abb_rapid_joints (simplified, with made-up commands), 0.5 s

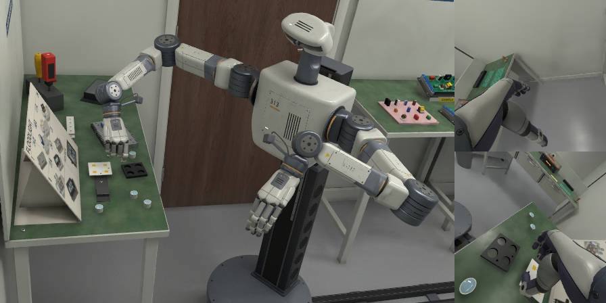R joints 90 88 -103 98 123 -59 -69, 444 -428 65, 0 0 -100, 42 91 0, 35, tips 15 13 110, 15 81 112, 6 43 74, -10 40 66, -21 40 59. L joints 89 57 -69 120 67 -90 59, 524 218 246, 0 0 -100, -100 0 0, 96, tips 15 12 123, 21 -106 124, 4 -106 125, -13 -107 122, -28 -104 102. Torso joints 685. Base. Camera 1523 749 1130, -70 -48 -53, -63 76 14
T_ROB_R: MoveAbsJ [89.8,87.7,-102.5,97.8,123.0,-59.1,-68.6], v10, fine, tool0;
T_ROB_R: g_MoveTo 34.7;
T_ROB_R: Set_thumb [14.9,12.6,110.5];
T_ROB_R: Set_index [15.0,81.3,112.0];
T_ROB_R: Set_middle [5.9,43.4,74.3];
T_ROB_R: Set_ring [-9.8,40.2,65.9];
T_ROB_R: Set_little [-21.2,39.5,59.1];
T_ROB_L: MoveAbsJ [89.0,56.7,-68.8,120.0,67.1,-90.0,59.5], v10, fine, tool0;
T_ROB_L: g_MoveTo 96.0;
T_ROB_L: Set_thumb [15.0,12.0,123.1];
T_ROB_L: Set_index [21.1,-105.7,124.2];
T_ROB_L: Set_middle [4.0,-106.2,125.3];
T_ROB_L: Set_ring [-12.6,-106.9,121.5];
T_ROB_L: Set_little [-28.1,-104.4,102.2];
Set_torso [685.0];
Set_base [0.0,0.0,0.0];

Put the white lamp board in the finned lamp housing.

T_ROB_R: MoveAbsJ [87.4,92.5,-99.9,107.2,96.4,-42.4,-16.8], v80, fine, tool0;
T_ROB_R: g_MoveTo 34.9;
T_ROB_R: Set_thumb [14.9,12.4,110.4];
T_ROB_R: Set_index [15.0,81.2,111.6];
T_ROB_R: Set_middle [5.8,43.4,74.2];
T_ROB_R: Set_ring [-9.8,40.3,65.8];
T_ROB_R: Set_little [-21.6,39.5,58.4];
Set_base [0.1,-0.1,0.0];
